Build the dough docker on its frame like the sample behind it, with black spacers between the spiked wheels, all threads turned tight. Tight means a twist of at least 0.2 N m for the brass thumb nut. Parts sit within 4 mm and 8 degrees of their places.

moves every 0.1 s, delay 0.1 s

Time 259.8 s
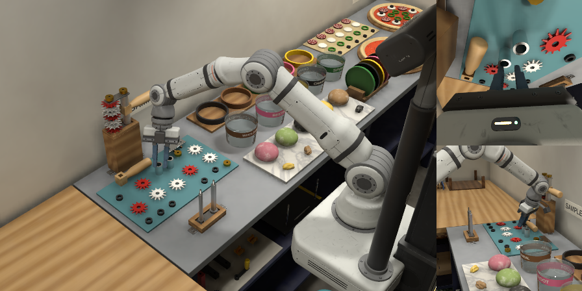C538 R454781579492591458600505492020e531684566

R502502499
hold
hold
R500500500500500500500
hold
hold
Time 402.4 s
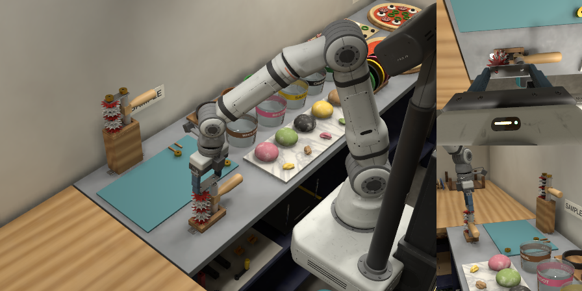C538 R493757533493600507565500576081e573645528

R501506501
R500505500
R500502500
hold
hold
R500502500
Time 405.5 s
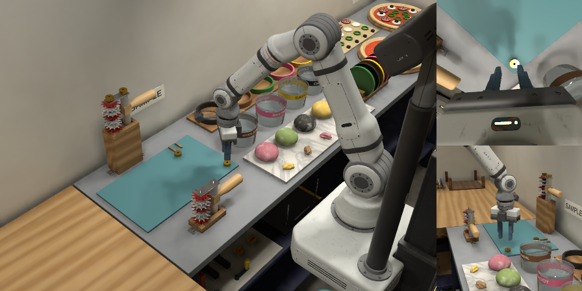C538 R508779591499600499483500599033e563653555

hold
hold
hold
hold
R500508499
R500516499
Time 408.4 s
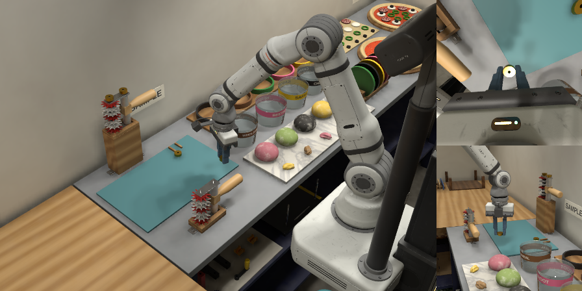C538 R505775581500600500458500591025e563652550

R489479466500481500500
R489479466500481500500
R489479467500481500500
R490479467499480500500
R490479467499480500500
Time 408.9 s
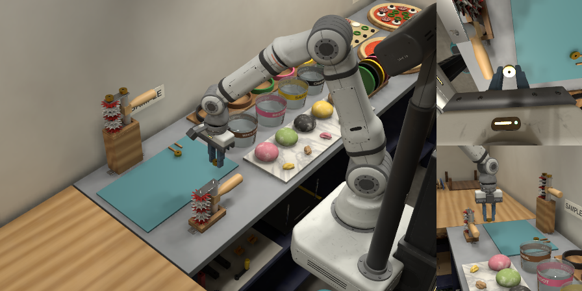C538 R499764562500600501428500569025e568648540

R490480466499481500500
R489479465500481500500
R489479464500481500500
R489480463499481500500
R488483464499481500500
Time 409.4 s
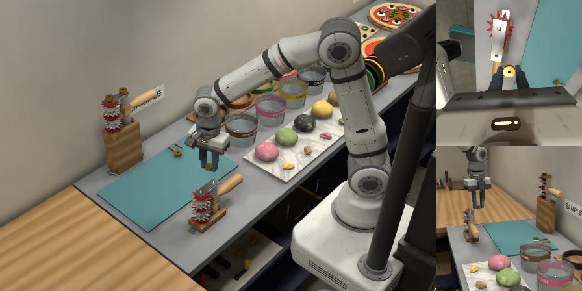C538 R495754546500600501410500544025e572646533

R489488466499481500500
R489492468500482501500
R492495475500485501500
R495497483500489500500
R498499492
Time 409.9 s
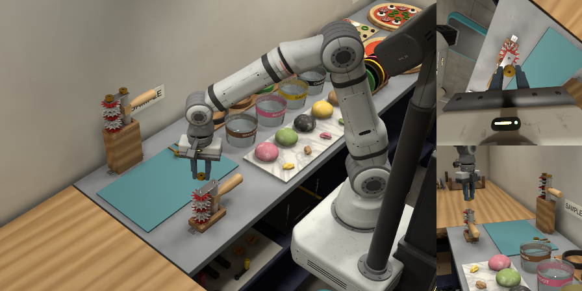C538 R489748529500600501401499513025e571645528

R499500497499498500500
hold
hold
R500508501
R500516501
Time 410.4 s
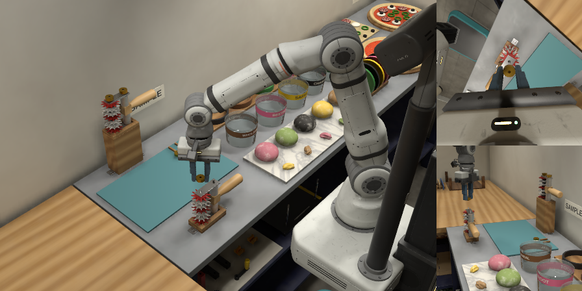C538 R489748527500600500400500508025e571646528

R500519501
R500515500
R500510500
R500506500
R500505500
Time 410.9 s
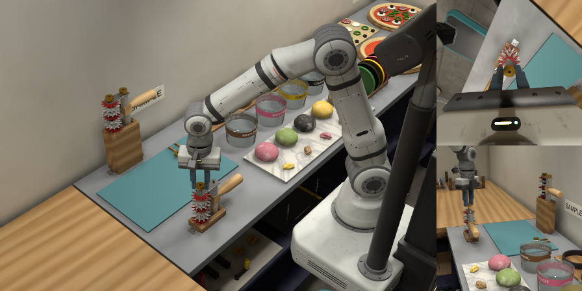C538 R489756527500600500400500508025e567647528

R501505500
R501505500
R500505500
hold
hold
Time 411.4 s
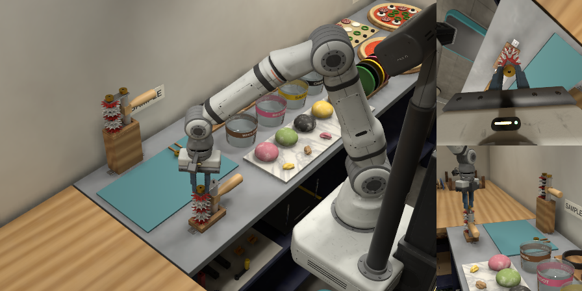C538 R489758527500600500400500508025e566648528

hold
R500500500500522500500
R500500500500545499500
R500500500501556499500
R500500500501557499500
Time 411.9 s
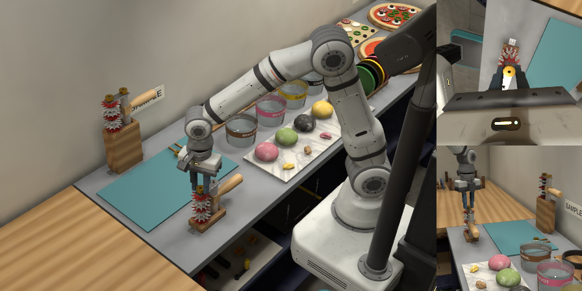C538 R489758527500600500407500537024e566648528

R501500500500557500500
R500500500500557500500
R500500500500557500500
R500500500500557499500
R500500500500557500500
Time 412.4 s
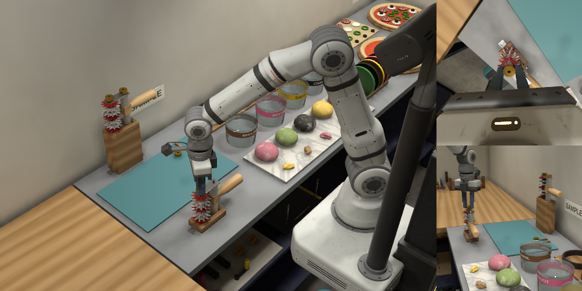C538 R489758527500600500481500598024e566648528

R500500500500557500500
R500500500500557500500
R500500500500557499500
R500500500501557499500
R500500500501557499500
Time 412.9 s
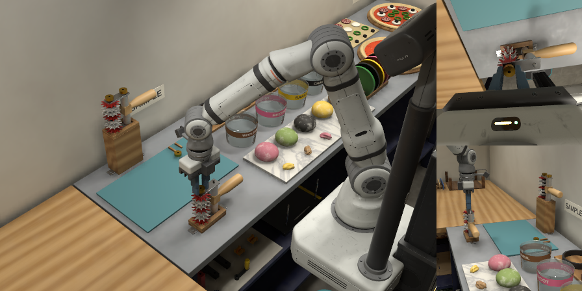C538 R489758527500600499579500561024e566648528

R500500500501557500500
R500500500501557500500
R500500500501557500500
R500500500500557500500
R500500500500557500500
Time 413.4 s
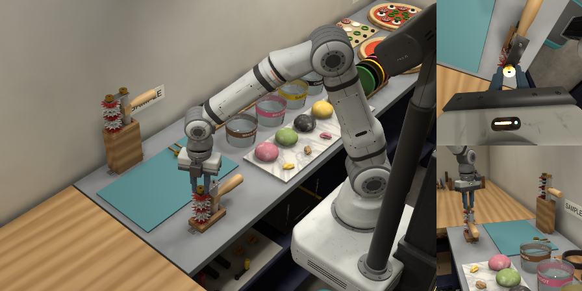C538 R489758527500600500594500466024e566648528

R500501500500557500500
R500501500500557500500
R500501500500553500500
R500501501500534500500
R500500501500514500500
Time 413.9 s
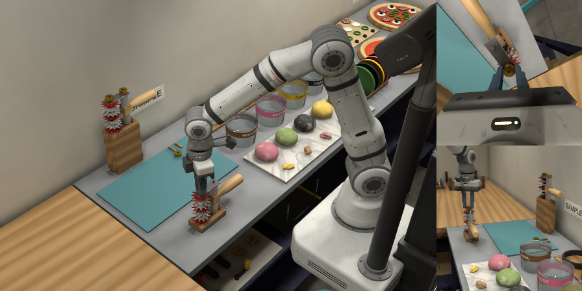C538 R489759527500600500534500406024e566648528

hold
hold
R501500500500477500510
R500500500500454500509
R500500500500442500500
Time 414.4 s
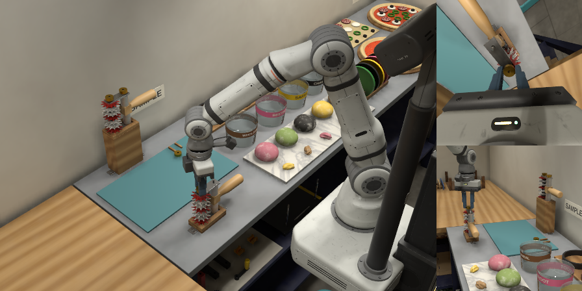C538 R489758527500600500541500409025e566648528

R500499500500441500500
R500499500500441500500
R500499500499441500500
R500500500499441500500
R500500500500441500500
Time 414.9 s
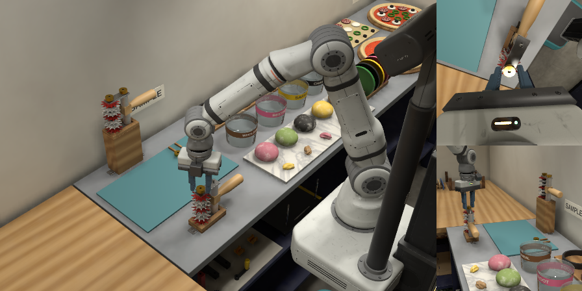C538 R489758527500600500599500488033e566648528

R501500500500441500500
R500500500500441500500
R500500500499441500500
R500500500499441500500
R500500500499441500500
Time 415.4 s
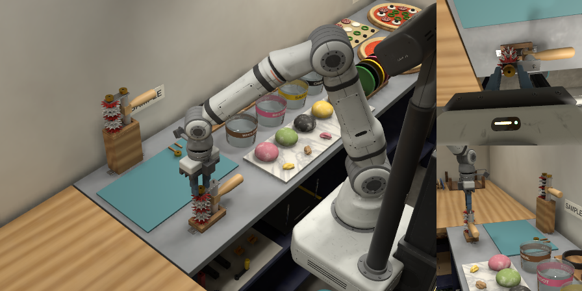C538 R489758527500600500560500580033e566648528

R500500500500441500500
R500499500500441501500
R500499500500441501500
R501500500500441500500
R500500500500441500500
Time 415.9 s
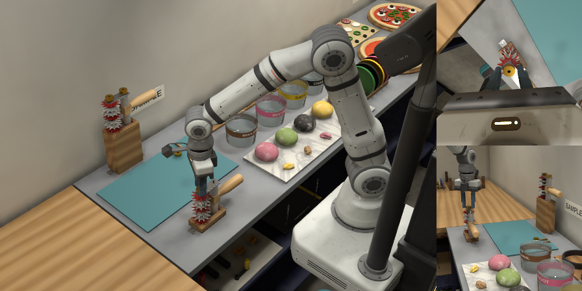C538 R489758527499600500462500592033e566648528

R500500500499441500500
R500499500499441500500
R500500500500441500500
R500500500500441500500
R500500500500441500500
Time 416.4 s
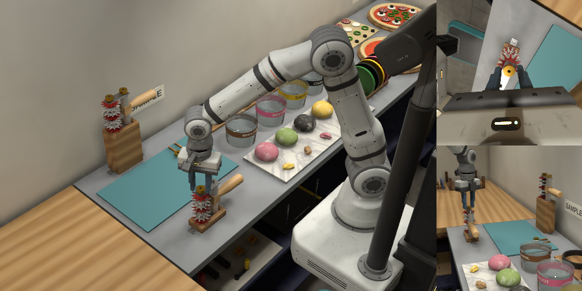C538 R489758527500600500401500514033e566648528

R500500500499441501500
R500500500499441501500
R500500500500441500500
R500499500500441500500
R500500500500448500483
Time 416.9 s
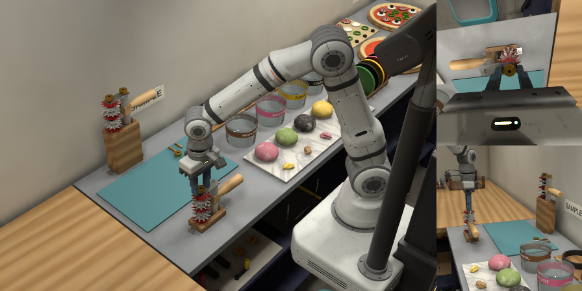C538 R489758527500600500438500422033e566648528

R500500500500487500500
R501500500500530500500
R500500500500554500500
R500500500500559500500
R500500500500559500500
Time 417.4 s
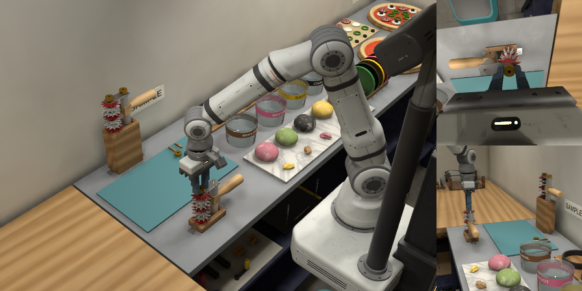C538 R489758527500600500432500427025e566648528

R500500500501559500500
R500500500501559500500
R500500500500559500500
R500500500500559500500
R500500500500559500500
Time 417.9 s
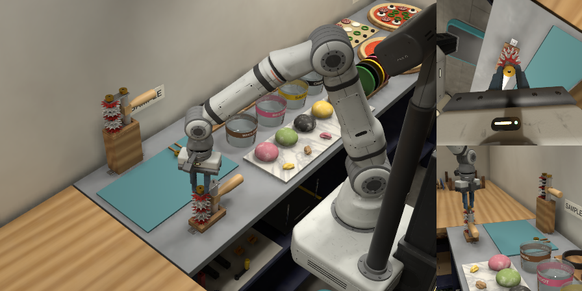C538 R489758527500600500405500532025e566648528

R500500500501559499500
R500500500500559499500
R500500500500559500500
R500500500500559500500
R500500500501559500500
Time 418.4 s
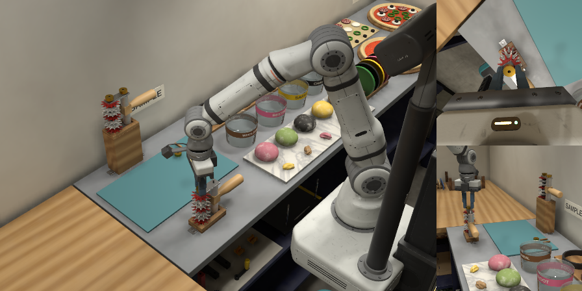C538 R489759527500600500479500598025e566648528

R500500500501559500500
R501500500500559500500
R500500500500559499500
R500500500500560499500
R500500500501560499500
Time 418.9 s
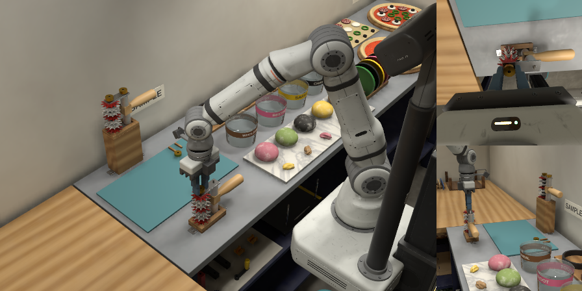C538 R489759527500600500574500567025e566648528

R501500500501559500500
R501500500500559500500
R501500500500559500500
R500500500500559499500
R500500500500559499500
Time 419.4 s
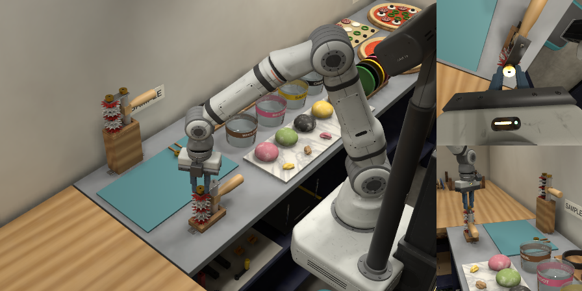C538 R489759527499600500598501480024e566648528

R500500500500559499500
R501500500501559500500
R501500500501555500500
R500500500500536500500
R500500501500515499500
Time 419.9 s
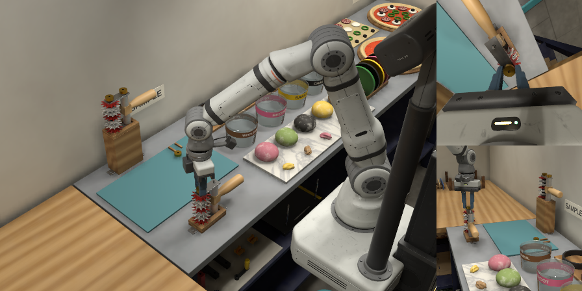C538 R489759527499600500527500404024e566648528

hold
R501500500500500500500
hold
hold
R500500500500477500510
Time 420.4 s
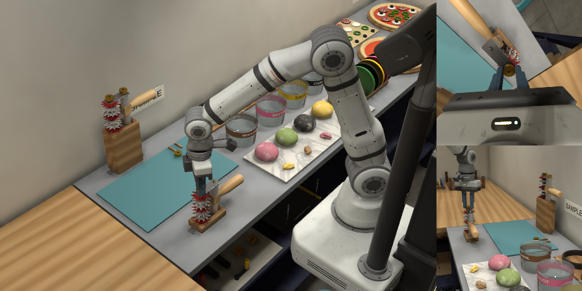C538 R489759527500600500522500402024e566648528

R500500500500454500509
R500500500500442500500
R500500500499441500500
R500500500499441500500
R500500501499441500500
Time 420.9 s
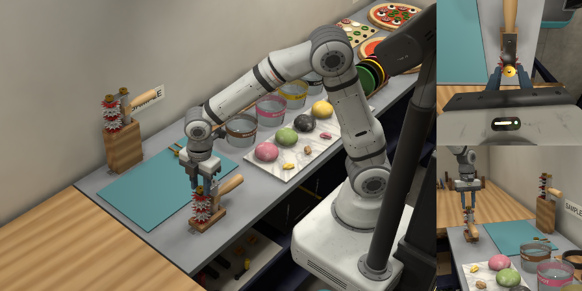C538 R489759527500600500586500450033e566648528

R500500500500441501500
R500500500500441501500
R500499500500441500500
R500499500500441500500
R500500500499441500500
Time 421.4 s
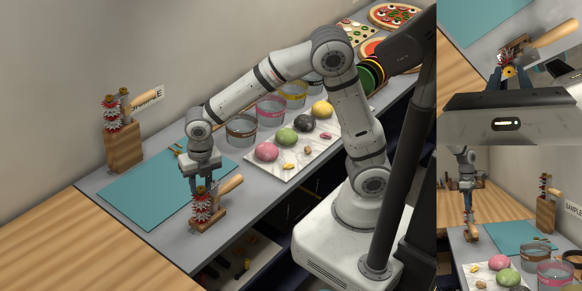C538 R489759528500600500587500549033e566648528

R501500500499441500500
R500500500500441500500
R500500500500441500500
R500500500500441500500
R500500500500441500500
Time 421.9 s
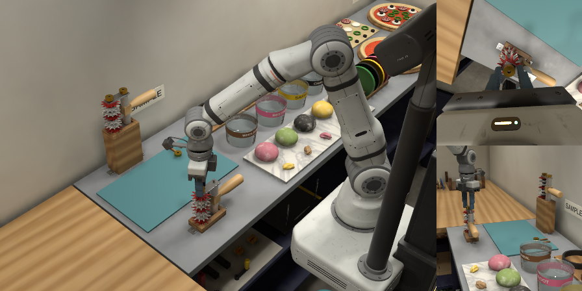C538 R489759527500600500502500600033e566648528

R500500500500441500500
R500499500499441500500
R500499500499441500500
R500500500499441500500
R500500500500441501500
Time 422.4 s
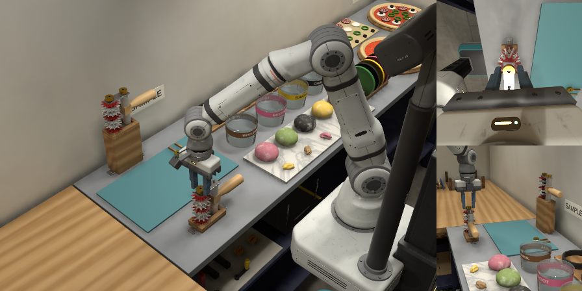C538 R489759527500600500421500561033e566648528

R500500500500441501500
R501500500500441500500
R500500500500441500500
R500500500499441500500
R500499500499441500500
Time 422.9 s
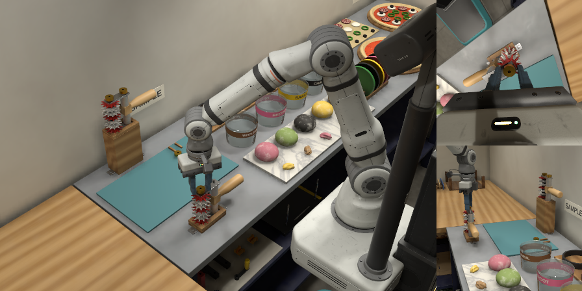C538 R489759527500600500407500463033e565648528

R500499500500441500500
R500500500500448501483
R500500500500487501500
R500500500500529500500
R500500500500554500500
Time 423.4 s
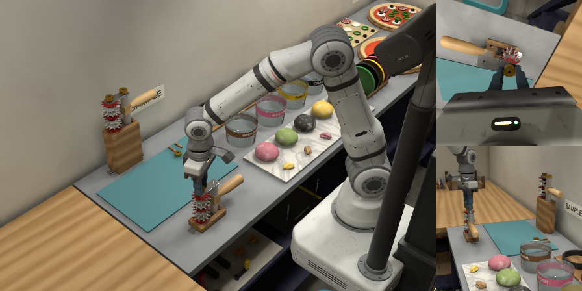C538 R489759527500600500456500410024e566648528

R500500500500559500500
R501500500500559500492
R500500500500559499500
R500500500500559499500
R500500500500559499500
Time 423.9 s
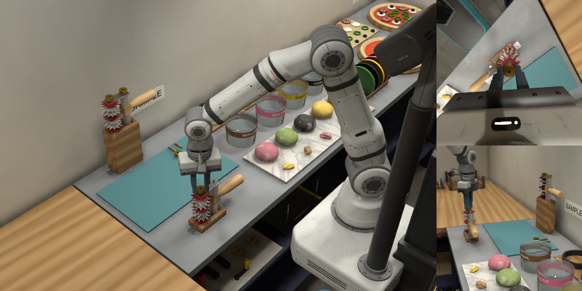C538 R489759527500600500402500480023e566648528

R501500500501559499500
R501500500501559499500
R501500500500559499500
R500500500500559500500
R500500500500559500500
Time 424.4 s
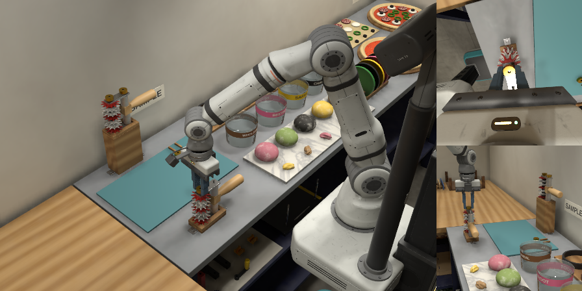C538 R489759527500600500441500581023e566648528

R500500500500559500500
R500500500500560499500
R500500500500560499500
R500500500501559499500
R501500500501559500500
